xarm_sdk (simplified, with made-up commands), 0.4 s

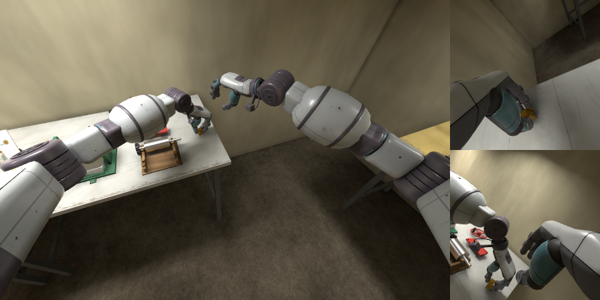R 803 17 263, 36 40 -84, 58 61 54, 38, tips 21 29 153, 33 88 155, 9 87 154. L 887 129 38, 12 18 -98, -66 75 6, 20, tips 21 -34 154, 34 -73 156, 9 -76 155. Base. Head 0 48. Camera 173 0 660, 67 0 -74, 0 -100 0
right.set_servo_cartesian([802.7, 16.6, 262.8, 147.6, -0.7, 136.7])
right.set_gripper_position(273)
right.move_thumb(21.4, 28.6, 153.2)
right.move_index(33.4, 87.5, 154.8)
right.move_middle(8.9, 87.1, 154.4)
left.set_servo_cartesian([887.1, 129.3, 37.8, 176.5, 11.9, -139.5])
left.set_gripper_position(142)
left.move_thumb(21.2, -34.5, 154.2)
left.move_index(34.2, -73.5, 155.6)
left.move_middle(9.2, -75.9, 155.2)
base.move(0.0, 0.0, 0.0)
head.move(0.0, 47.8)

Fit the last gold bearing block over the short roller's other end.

right.set_servo_cartesian([802.8, 16.5, 262.7, 147.6, -0.7, 136.7])
right.set_gripper_position(276)
right.move_thumb(21.3, 28.7, 153.2)
left.set_servo_cartesian([886.9, 129.4, 40.4, 176.5, 11.9, -139.5])
left.set_gripper_position(24)
left.move_thumb(22.2, -47.5, 151.0)
left.move_index(33.0, -67.8, 153.3)
left.move_middle(8.2, -71.1, 153.0)
base.move(0.2, 0.1, 0.0)
